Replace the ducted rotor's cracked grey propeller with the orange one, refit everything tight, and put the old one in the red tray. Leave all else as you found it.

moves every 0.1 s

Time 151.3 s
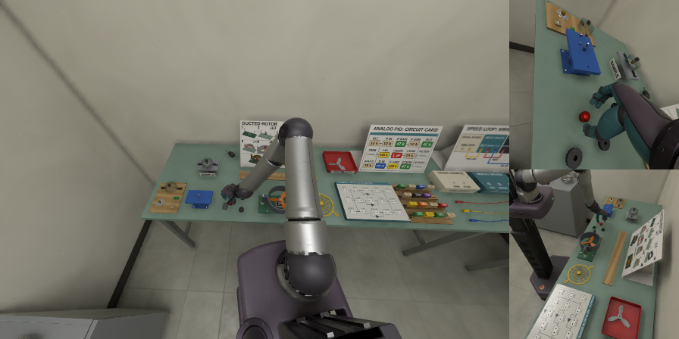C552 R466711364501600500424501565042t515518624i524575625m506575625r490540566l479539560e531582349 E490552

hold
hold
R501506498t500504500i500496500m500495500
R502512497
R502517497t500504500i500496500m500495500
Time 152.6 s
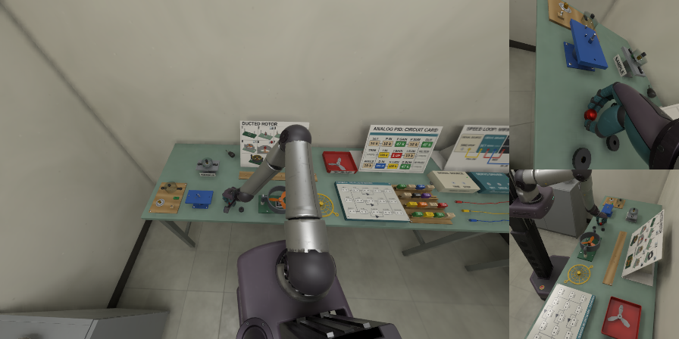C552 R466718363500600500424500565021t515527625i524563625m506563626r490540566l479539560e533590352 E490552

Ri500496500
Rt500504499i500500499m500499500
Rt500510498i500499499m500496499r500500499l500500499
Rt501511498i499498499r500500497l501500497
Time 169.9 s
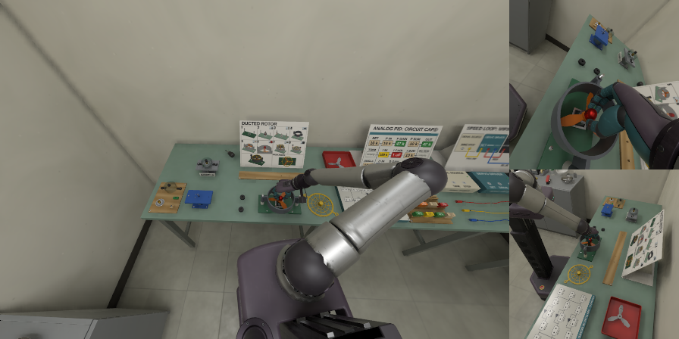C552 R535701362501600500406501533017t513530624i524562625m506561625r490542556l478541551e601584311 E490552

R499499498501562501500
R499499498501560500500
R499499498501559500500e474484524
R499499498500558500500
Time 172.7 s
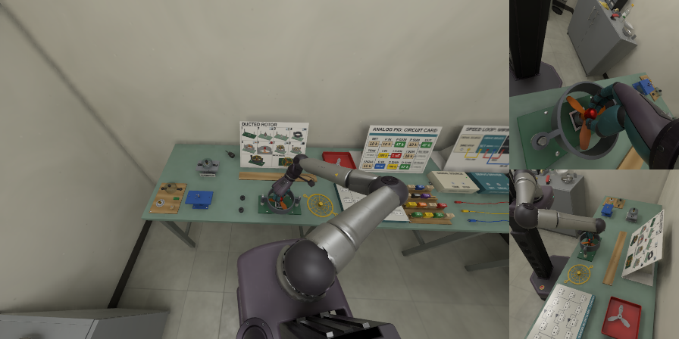C552 R535702361501600500421501439017t514530624i524563625m506561625r490543556l478542551e605613316 E490552

R500500498500580502500
R500500498500577502500
R500499498501562502500
R499499497501540502500
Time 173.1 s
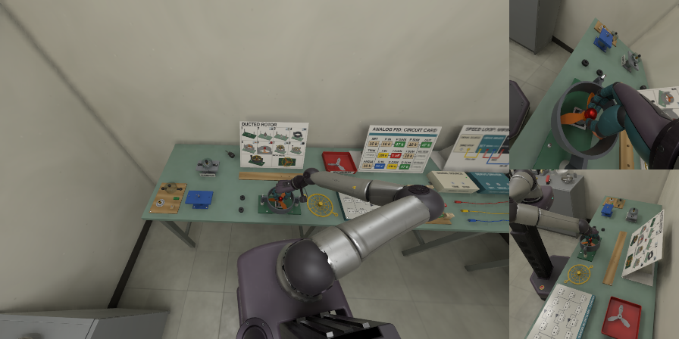C552 R535702362501600499404501526017t515530624i524563625m506562625r490543556l478542551e611602303 E490552

hold
hold
hold
hold
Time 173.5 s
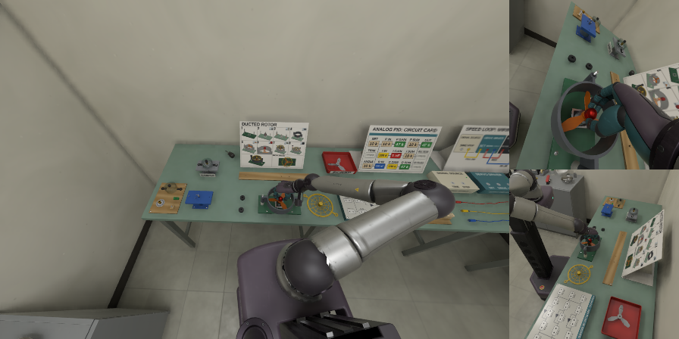C552 R535702361500600500409500543017t515530624i524563625m506562625r490543556l478542551e610596303 E490552

Rt503515495
Rt501507498i499496499m500497499
R498500498500497500500t500499500i500501500m500501500
R499500498500488500500t500498500i500503500m500502500
R499500498500475500500t500496500i500505500m500504500
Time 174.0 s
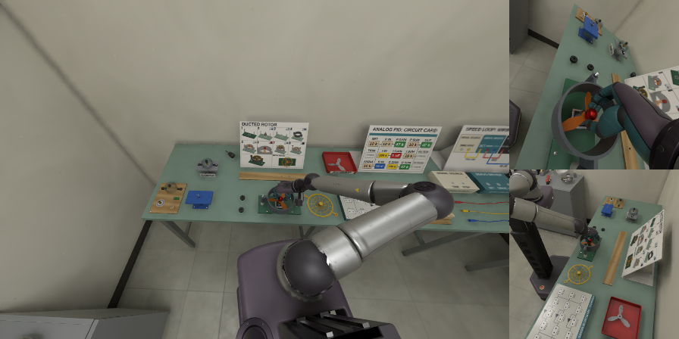C552 R535702361500600500407500537022t514528624i524565625m506564625r490543556l478542551e611598302 E490552

R499500499500456499500m500504500
R500499499500439500500i500501500
R499499500500427500500t501499500m500503500r500500503l500500502
R499499499500421501500i500500501r500500504l501498505
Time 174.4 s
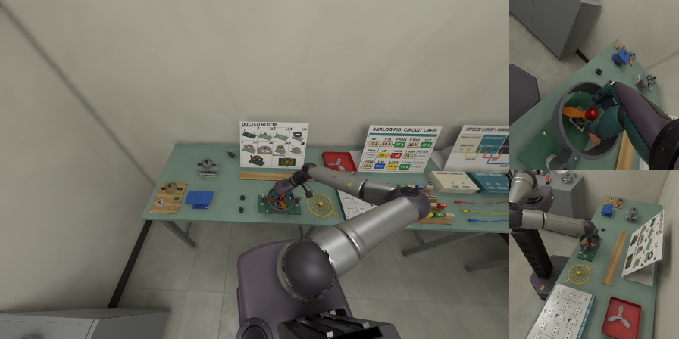C552 R535703361501600501401501487027t515525624i524568625m506567625r490543557l478542551e610611307 E490552

R499499499499419500500r501496505l501497505
R499498499499418500500t500499500i500501500r500498505l501498504
R499498500499418500500r500500503l500500503
R499498500499418499500r500501503l500500502e451496553
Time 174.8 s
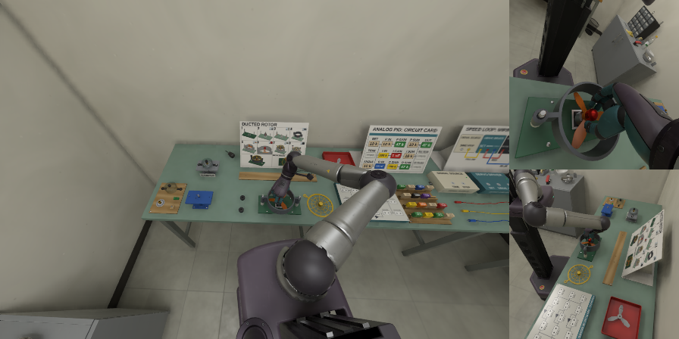C552 R535703361499600501455501410029t515525624i524569625m506569625r490541563l478540558e599614324 E490552

R499498500499419499500r500500502l500500502
R499498500500419499500
R499498500500418499500r500499501
R499499499500418498500r500499501
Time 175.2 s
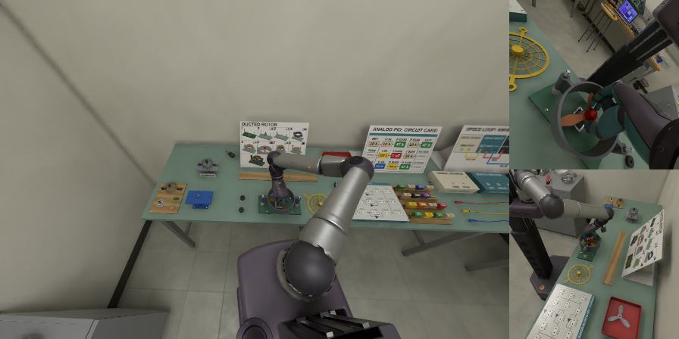C552 R535702361498600501539501408029t515524624i524569625m506569625r490540565l478539559e585611337 E490552

R500499500500418498500e470478519
R500499500500418498500
R500498500500418499500
R499498500501418499500e489468501
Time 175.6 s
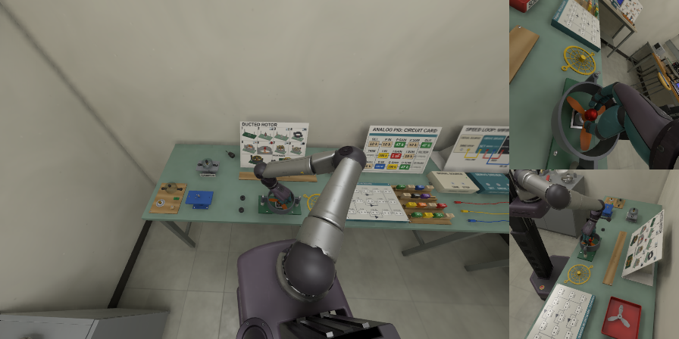C552 R536703361499600500596501471030t515524624i524569625m506569625r490540566l478539559e577604342 E490552

R499498499501418499500
R499499499501419499500e505465489
R499499498500419499500
R499499497500419500500e519463475
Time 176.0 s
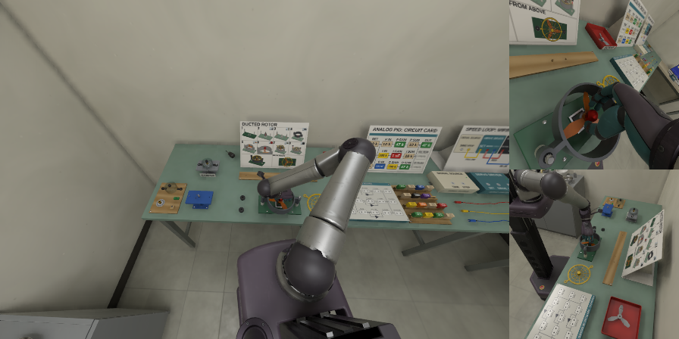C552 R536702362500600501589500545030t515524624i524569625m506569625r490540566l478539559e578593340 E490552

R499499497500418500500
R499499496500418500500e531463460
R499499496500418500500e533466455
R499498496500418500500e534473452
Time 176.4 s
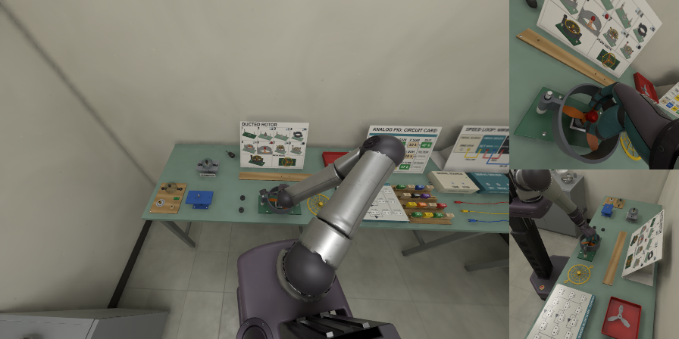C552 R535702362500600500513500599030t515524624i524569625m506569625r490540566l478539559e585581330 E490552

R500499495500418500500e537483451
R502499495500418500500
R504500494500418500500
R506500495500419499500t499502500
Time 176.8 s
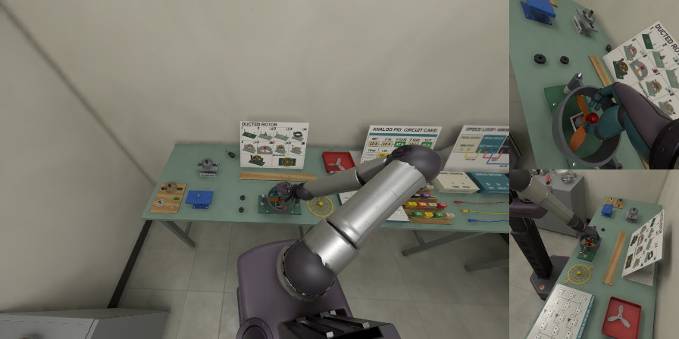C552 R533702362499600500440500580031t517523624i524569625m506569625r490540566l478539559e595578316 E490552

R508500497500419499500e534544480
R507500498500419499500t498503500e520548499
R506500500500419500500e505545517
R504499500499419501500
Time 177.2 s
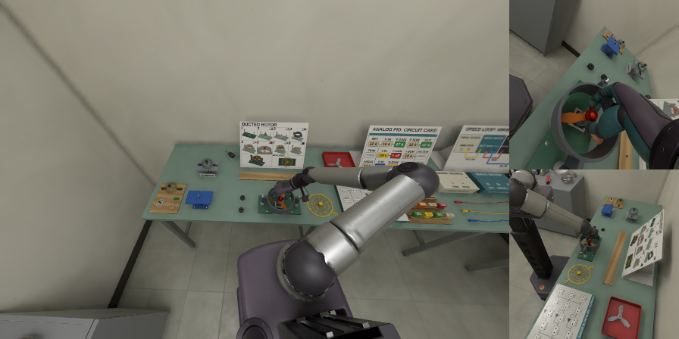C552 R534703361501600501400501506029t515525625i524569625m506569625r490540566l478539559e603591313 E490552

R502499500499419501500
R501498499499419500500t500499500
R500498499499419500500t501499500
R500498500499419499500
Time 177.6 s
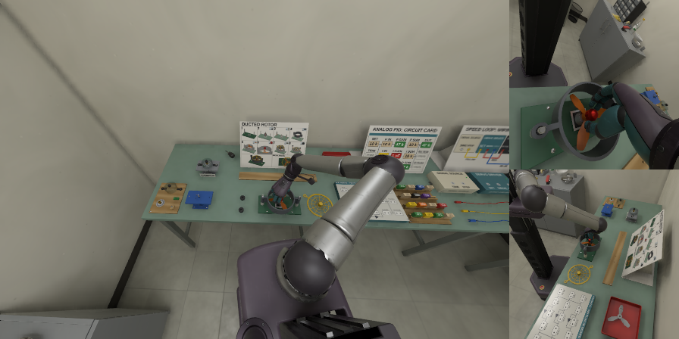C552 R535703361499600502439501421029t515525625i524569625m506569625r490540566l478539559e595598327 E490552

R500498500498419499500e449504545
R499498500498419498500
R499498500499419498500
R499498500499423498500e457489525
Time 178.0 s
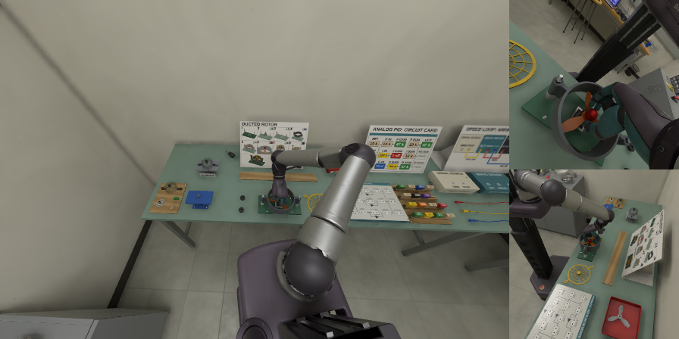C552 R535702361499600501521501402029t515525625i524569625m506569625r490540566l478539559e580598339 E490552

R499498500499443499500
R500498500499466499500
hold
hold
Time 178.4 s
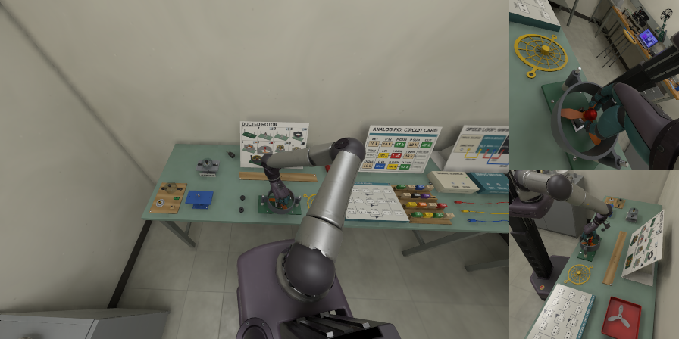C552 R535702361499600500557500418029t515525625i524569625m506569625r490540566l478539559e573596343 E490552

hold
hold
R499499499t500506500i500496500m500495500
hold
Rt500505500i500496500m500495500
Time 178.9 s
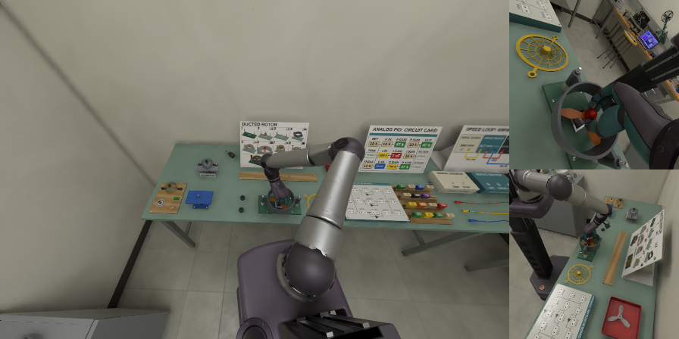C552 R535702361500600500557500418022t515528625i524566625m506565625r490540566l478539559e573595343 E490552

R500499499t500500499i500496500m500495500
Rt500499500i500501500m500495500
R500499499500502500500t500504499i500499499m500499499
R500499500500512500500t501513497i499496499m500497498r500501498l501500499
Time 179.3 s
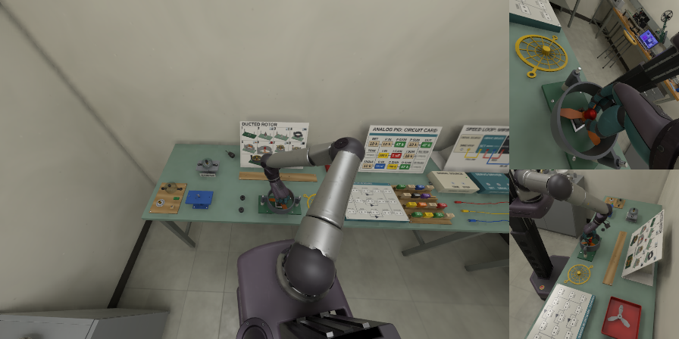C552 R535702361500600500556500417020t515529624i524565625m506562625r490540566l478539559e573595343 E490552

R500499500501525500500t501514497i499494499r500500497l501500497
R501500499501545500500t501511497i499495499r500500497e523510489
R501500498500562500500t502511497i499494498m500495498r500500497l501500497
R501500498500575500500t503513496i499493498m500494497r500500497
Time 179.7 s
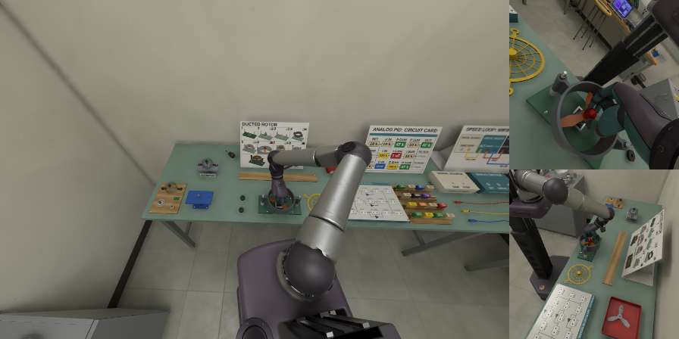C552 R535702361500600501513501401017t514530624i523564625m506561625r490540562l479540556e578597341 E490552

R501499499500581500500t503516495i499493498r500500497l500500498e548507466
R501499499500583501500t504518494i499493498m500494497r500500497l500500498
R501499498500583501500t504520493i499492497m500493497l500500498
R500499498500582501500r500501498l500501498
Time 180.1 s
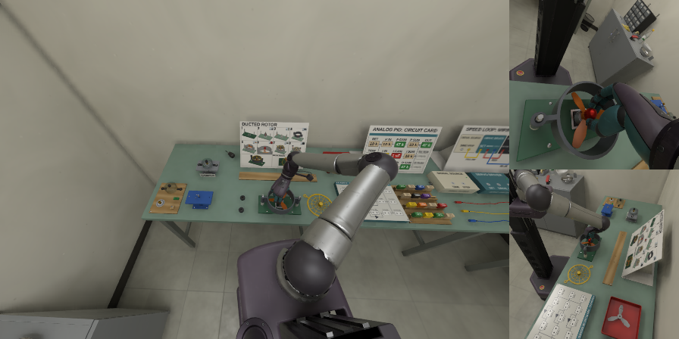C552 R535702361501600501432502426017t514531624i524563625m506561624r490540559l479540553e592598329 E490552

R500499498499581501500i499492498
R500499498500579502500t505520494r500501498l500501499
R500499497500576502500
R500499497500573501500
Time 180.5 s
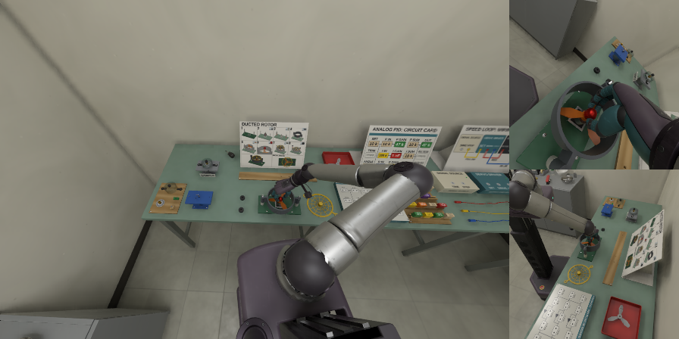C552 R535702362501600500400501500017t514531624i524563625m506561624r490541557l478541552e602593315 E490552

R499499497500570501500t506520493r499502499l500501499
R498499497500567501500
R498499497501565501500
R498499497501563500500
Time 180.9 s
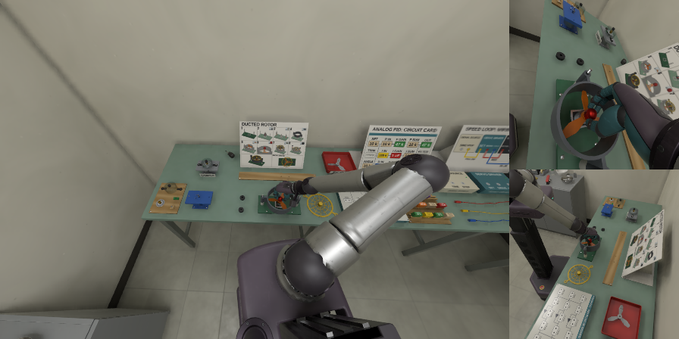C552 R535702362500600499425500566017t514530624i524562625m506561624r490543556l478542551e600582312 E490552

R498499498501561500500
R498499498501561500500e464487534
R498499498501561499500e466498536
R499499498500562499500t508521493m499495498
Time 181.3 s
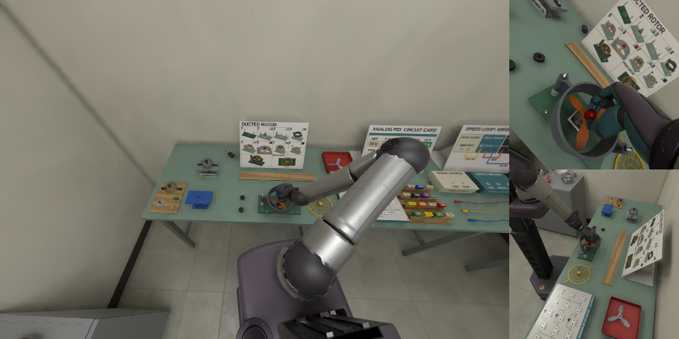C552 R535702362498600500473499596017t513529624i524562625m506560624r490543556l478542551e590576321 E490552

R499499498500564498500e467515540
R498499498500567498500
R498500498500570498500
R498500498499573499500e471532536
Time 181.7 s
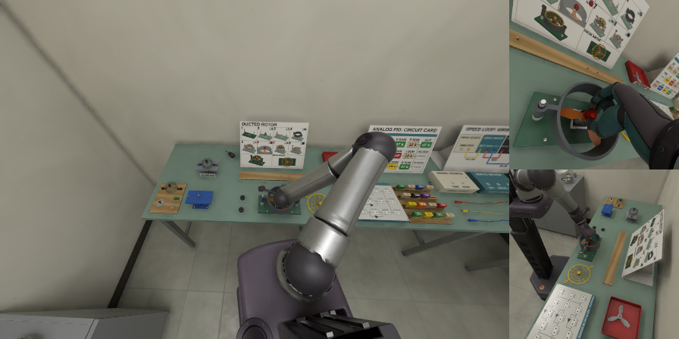C552 R535702362499600501550500587017t514530624i524562625m505560624r490543556l478542551e581581333 E490552

R498500499499576499500
R498499499499578499500e482537525
R498499499499580499500
R498499499499581499500
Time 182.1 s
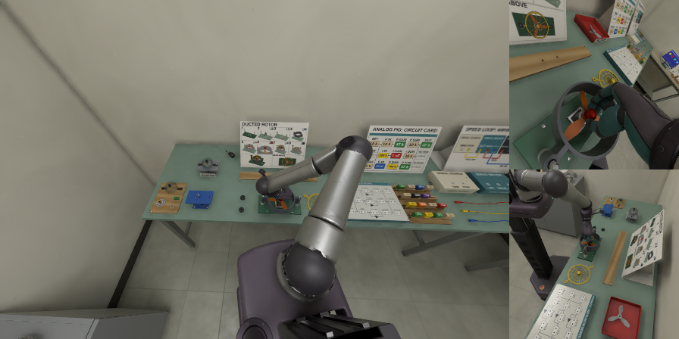C552 R536702361499600501598501522017t514530624i524563625m505560624r490543556l478542551e575592341 E490552

R498499500499583499500e499535509
R498500500499583500500t508521493i498492497
R499500500499584500500
R500500500500584500500e522529491
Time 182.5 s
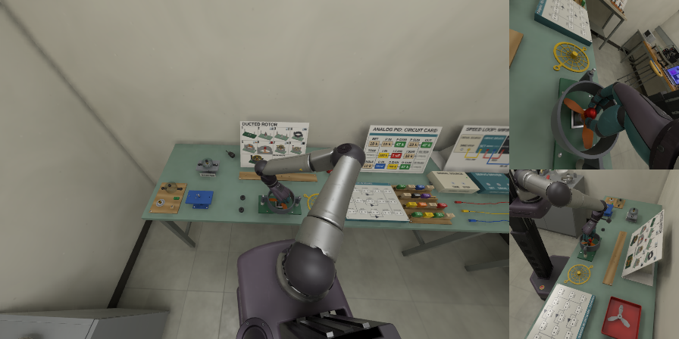C552 R535702361500600501579501438017t517531624i523564625m505561624r490543556l478542551e576601343 E490552

R501499500500584500500t505519494i499489497
R501499500499584500500
R502499499499583501500
R502500499499574501500e541515468
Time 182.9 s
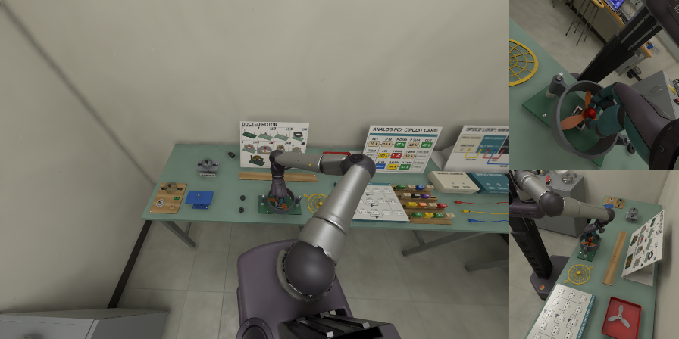C552 R535702361500600501502501400016t517531624i524564625m505560624r490543556l478542551e585608337 E490552

R502499499499564501500
R501499499500556500500
R501499498500552500500
R501500498500551500500
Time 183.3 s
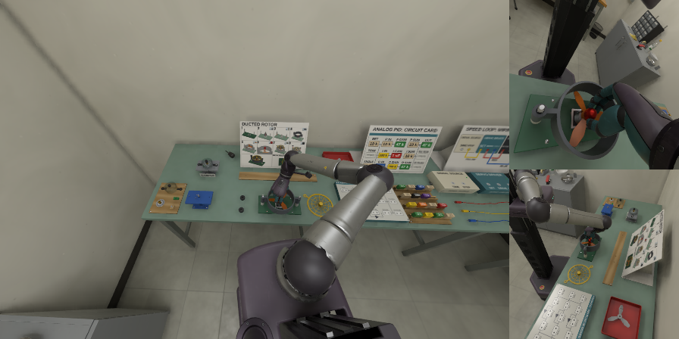C552 R535702361501600501445501417016t512531624i524562625m505561624r490543556l478542551e596610328 E490552

R501499498500548501500
R501499498500536501500t510520493i498491497m500494498
hold
Rt514520494
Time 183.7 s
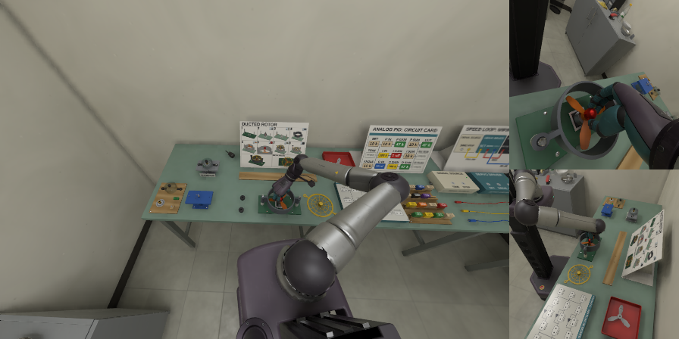C552 R535702362500600500419500441015t509532623i524563625m505561625r490543556l478542551e603610319 E490552

hold
hold
Rt516519493i497490496
Rt512515496i498492498m500496499
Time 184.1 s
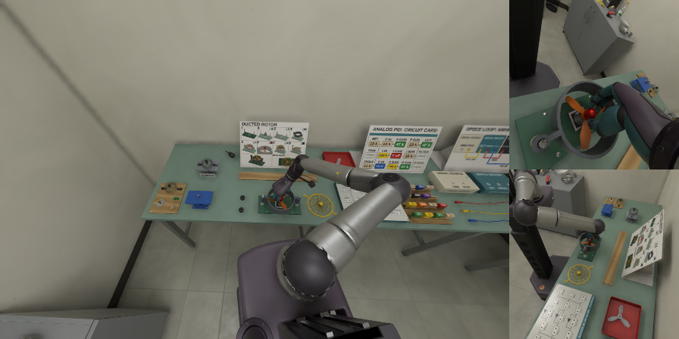C552 R535702361500600500418500443015t510532624i524563625m505561625r490543556l478542551e603610318 E490552

Rt504505499i499497499m500499499
R500500497500498500500t500499500i500501500m500501500
R500500497500489500500t500497500i500503500m500503500e495505507
R500500497500477500500t501495500i500505500m500505500
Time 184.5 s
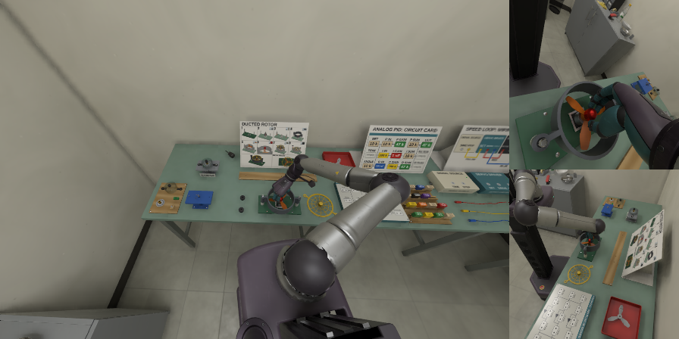C552 R535702361500600500421500439021t508529624i524565625m505563625r490543556l478542551e603610319 E490552

R500500498500467499500t504494500i500506500m500507500r500500503l500498504
R500499499500463499500t506495500i500503500m501506500r500499504l500499503
R500499500500472499500t504498500m501503500r500498507l501498505
R500499499500483500500r500499504l501500503
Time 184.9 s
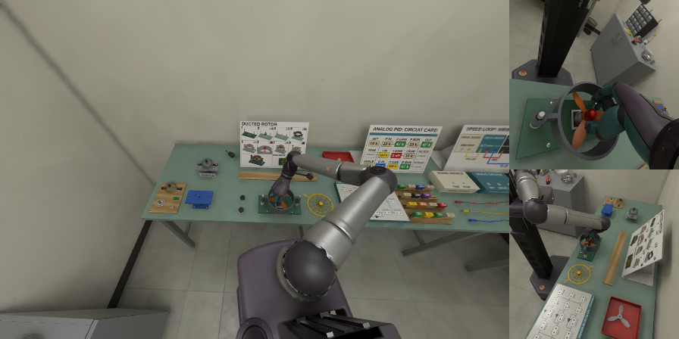C552 R535702361500600500446500416031t514524624i524570625m506570625r490541562l478540556e597610326 E490552

Rt501501500r500501503l500500503
Rr500500502l500500502
Rr500500502
Rl501500501
Rt500504500i500496500m500496500r500499502l501499502
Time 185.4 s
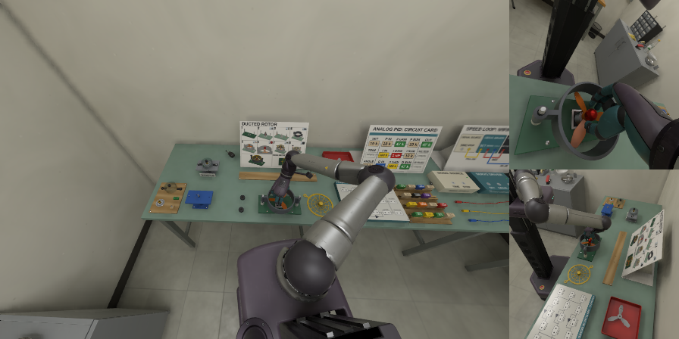C552 R535702361500600500450500414030t515525624i524569625m506570625r490541565l478540558e596610327 E490552

hold
Ri500496500m500496500
Rt500500501i500496500m500496500
Rt500498500i500496500m500496500
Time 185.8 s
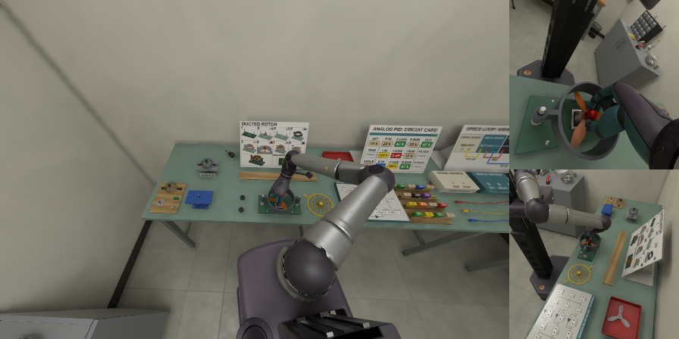C552 R535702361500600500450500414022t515527624i524564625m506564625r490540566l479539560e596610327 E490552

Ri500496500m500496500
R500499499500502500500i499500500m500498500
R500499499500512500500t501509499i499497499m500498499r500500499l500501499
R500500499500523500500t502516497i499494498m500495498r500500497l500500497
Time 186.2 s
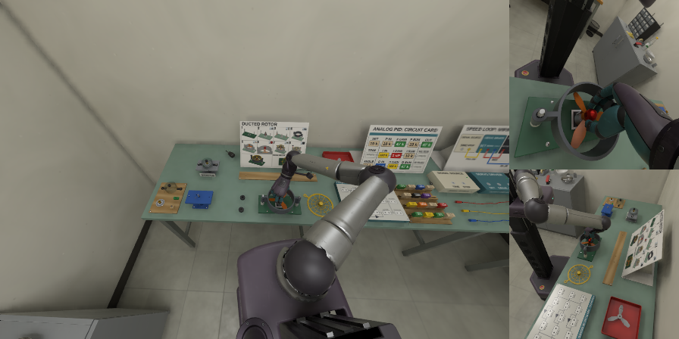C552 R535702361500600500445500417020t514528624i524563625m506562625r490540566l479539559e597610326 E490552

R500500499500530500500t502518496i499492498m500493497l501500497
R500499499500532500500r500500497l501500497
R499499498500531500500t504517494i498492497m499492496r500500497l501501497
R499499499500528500500t506519494m499491496r500500497
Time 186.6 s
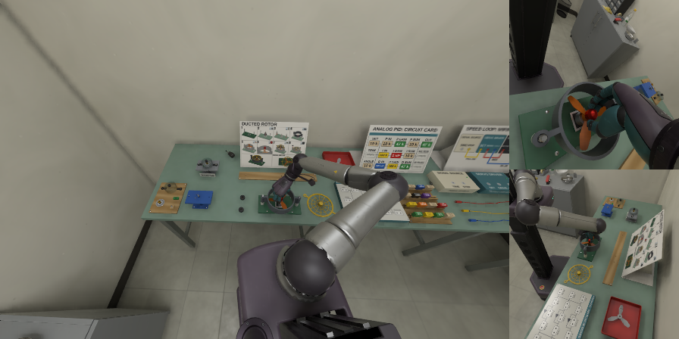C552 R535702361501600500421500439018t511529624i524561625m507563625r490540561l479540555e602610320 E490552

R499499499500520500500t508518494r500500497l500500498
Ri499494498m499490496r500501497l500500498e508503489
hold
hold
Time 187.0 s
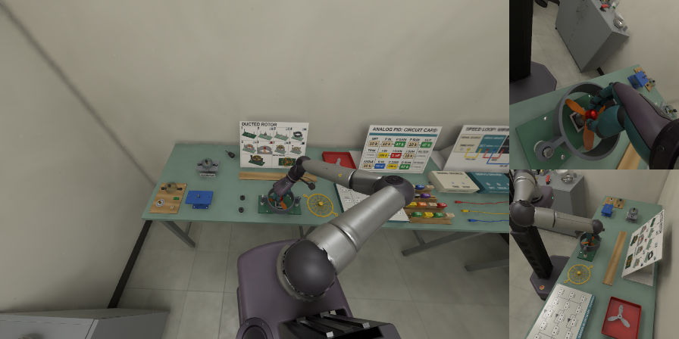C552 R535702361501600500413500450017t513530624i524560624m506563625r490541558l479540553e604610316 E490552

Rr500501498l500501499
hold
Rt506521493i498492497m500488494l500501499
R500499500t507527490i498489496m500485493r499501499l500501499
R501499500500501500500t507528489m499484493
R501499500500504500500r500501499
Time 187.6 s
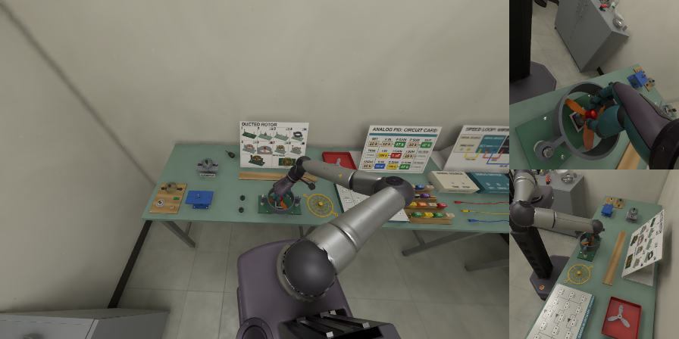C552 R535703361500600500413500450016t514531624i524560624m506563625r490542556l478542551e605611316 E490552

R501499500500508500500i497489496
R501499499500511500500
R501499499501512500500
R501499499501513500500
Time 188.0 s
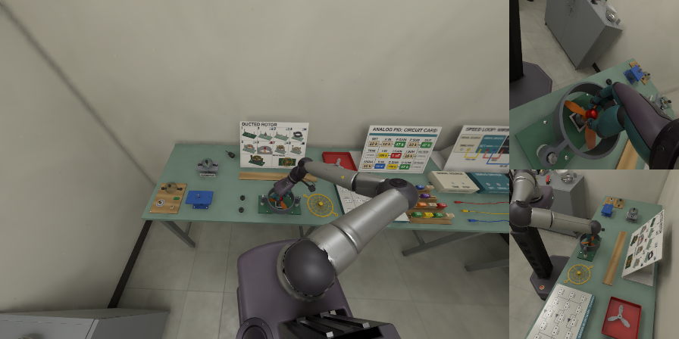C552 R536703361500600500408500460015t512532623i524560625m505563625r490543556l478542551e606611314 E490552

R501499499501513500500
R501499498500513500500
R500499498500513500500t511526489i497488495m501484492
R500499498500512500500
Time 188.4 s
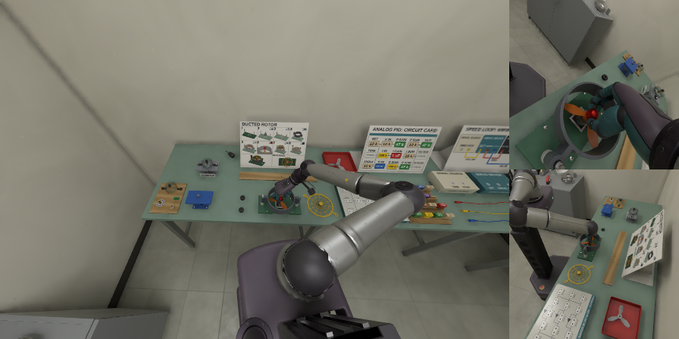C552 R536703361500600500404500471015t510532623i524560624m505564625r490543556l478542551e608610311 E490552

R500499498500511500500
hold
hold
Rt513526490m499482492
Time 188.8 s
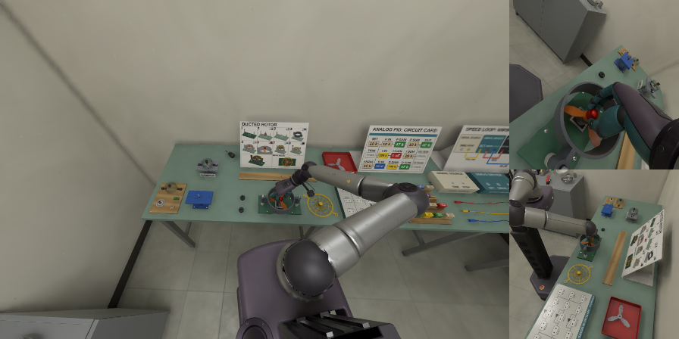C552 R536703361500600499402499479015t510532623i524559624m506565625r490543556l478542551e609609309 E490552

hold
Rt514526489m499481491
hold
Rt512520493i498491497m499486494
Rt504507498i499497499m500495498
Rt500499500i500501500m500501500
Rt500497500i500503500m500503500
R500498499t500495500i500505500m500504500
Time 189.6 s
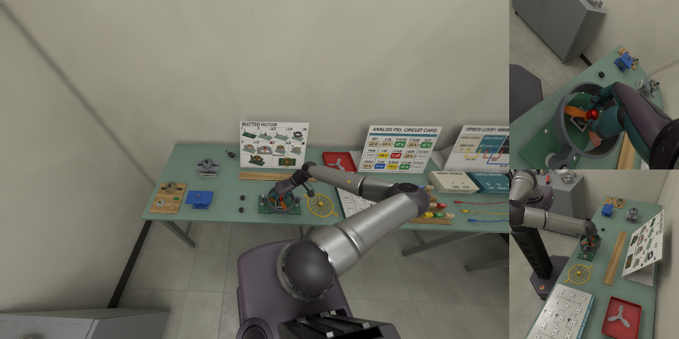C552 R536702360500600500402500480021t510529623i525562624m506568626r490543556l478542551e609609309 E490552

R500495499501501499500t502490501i500511501m500509500r500500503l500500503
R500490499t503491501i500513501r500499504l500499503
R499477499t503495501i499507501m500503500r500498507l501498506
R502465499500499500500t503499500m500499500r500499504l500499503
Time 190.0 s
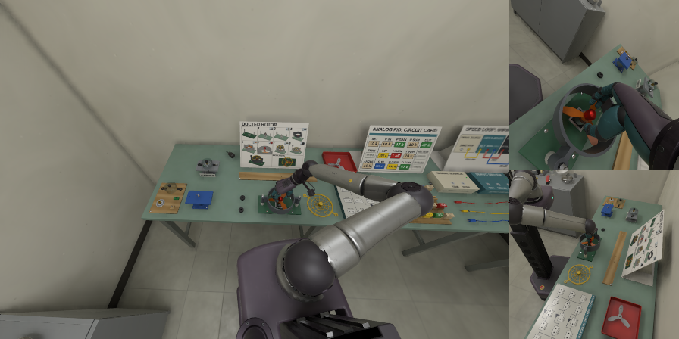C552 R536699361500600500402501481039t513520624i524574626m506575626r490541562l479540556e609606308 E490552

R518457499501492499500r500501503l500500503
R538457498503482497500t501500500r500500502l500500502
R557467498507463493500
R570480497509445489500
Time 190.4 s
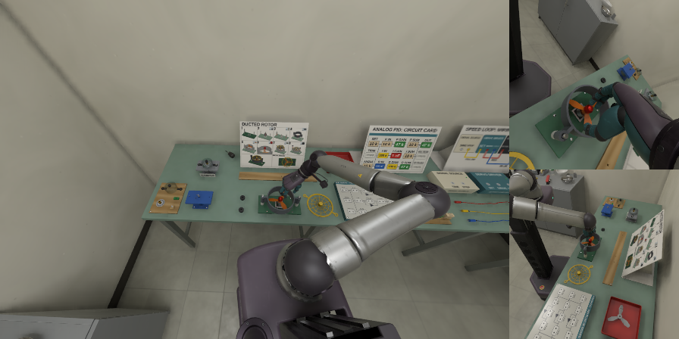C552 R548687361504600506409506459038t515520624i524573626m506574626r490541564l478540558e610599304 E490552

R577491497510431484500r500499501l501500501
R580497497509425479500
R581500497506424475500r500500501l500499501e489472507
R580504497504424471500e489472505
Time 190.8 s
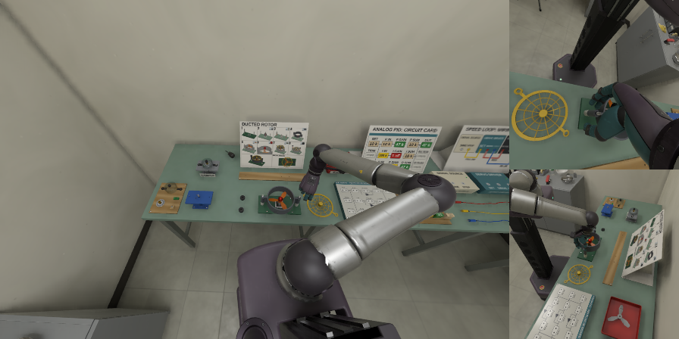C552 R573686360514596523466527410038t515520624i524573626m506574626r490540565l479539559e608592305 E490552

R573519497502425467500e488479510
R563535498500426463500e486490519
R544549497498427459500e480506537
R526555498496431458500e475520550
